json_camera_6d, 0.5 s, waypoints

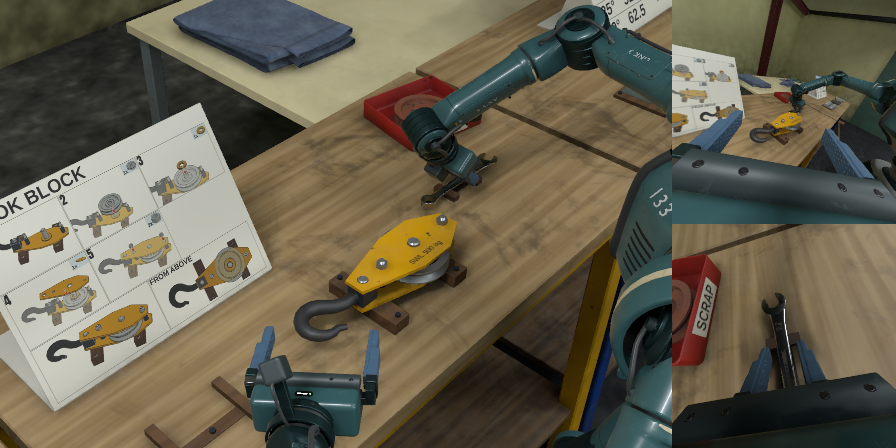R 240 -94 1657, 44 31 85, 72 45 -53, 36. L -18 134 1001, 13 -57 81, 99 2 -14, 110. Base. Camera 996, 0 -78 -63
{"right": {"position": [0.240, -0.094, 1.657], "rotation": [0.543, -0.839, 0.023, 0.718, 0.450, -0.531], "gripper": 0.036}, "left": {"position": [-0.018, 0.134, 1.001], "rotation": [-0.067, -0.822, -0.566, 0.989, 0.019, -0.144], "gripper": 0.110}, "base": [0.000, 0.000, 0.000]}

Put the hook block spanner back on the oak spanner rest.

{"right": {"position": [0.254, -0.125, 1.613], "rotation": [0.541, -0.841, 0.020, 0.719, 0.451, -0.529], "gripper": 0.076}, "left": {"position": [-0.018, 0.134, 1.001], "rotation": [-0.067, -0.822, -0.566, 0.989, 0.019, -0.144], "gripper": 0.110}, "base": [0.000, 0.000, 0.000]}
